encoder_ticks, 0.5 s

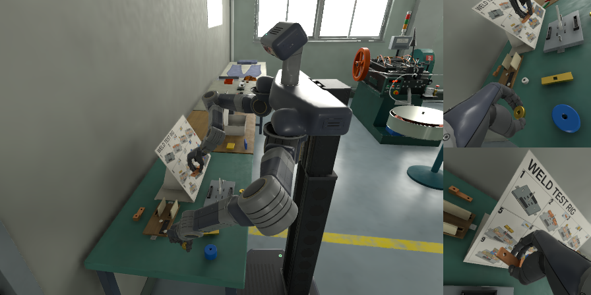R joints 31 80 -109 118 42 -100 117, 403 -138 135, -4 -8 -100, 89 -46 0, 17, tips 15 29 124, 24 61 126, 6 61 125, -10 43 56, -22 42 51. L joints 69 92 -131 100 127 -19 -60, 408 253 64, 0 0 -100, -57 82 0, 20, tips 14 -29 124, 24 -64 125, 7 -64 125, -10 -44 55, -22 -42 51. Torso joints 622. Base. Camera 257 882 805, 2 -88 -47, -100 -1 -2
2397,2964,804,3396,2523,908,3384,17,15,29,124,24,61,126,6,61,125,-10,43,56,-22,42,51,2834,3095,555,3190,3497,1827,1360,20,14,-29,124,24,-64,125,7,-64,125,-10,-44,55,-22,-42,51,622,0,0,2048

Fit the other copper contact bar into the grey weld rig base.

2190,2866,738,3385,2448,867,3480,3,17,51,117,22,49,122,6,52,121,-11,43,56,-22,42,51,2835,3097,556,3192,3498,1826,1361,6,17,-49,118,22,-53,122,6,-56,122,-10,-44,55,-21,-41,52,621,0,0,2048
